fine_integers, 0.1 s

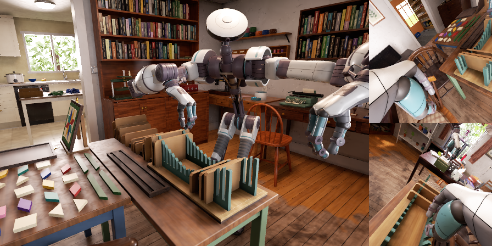R 678 83 232, 1 0 -100, 29 96 0, 19, tips 20 40 153, 30 79 155, 6 80 154. L 805 616 280, 0 0 -100, -76 65 0, 17, tips 19 -40 153, 30 -78 155, 6 -78 155. Base. Camera 1430 637 487, -77 -58 -26, -59 80 -1
67802,8321,23172,4520,30947,2,1854,1952,4027,15294,3018,7879,15475,636,7964,15433,80498,61561,27988,13175,-28490,-21,1736,1906,-4001,15293,2956,-7778,15500,615,-7778,15467,0,0,0

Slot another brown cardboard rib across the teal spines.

66263,3072,23072,4505,31048,-92,1827,1941,4047,15290,3021,7872,15477,635,7977,15419,80486,61570,28012,13178,-28491,-35,1726,1888,-3978,15273,2958,-7772,15501,616,-7772,15471,-3,0,1
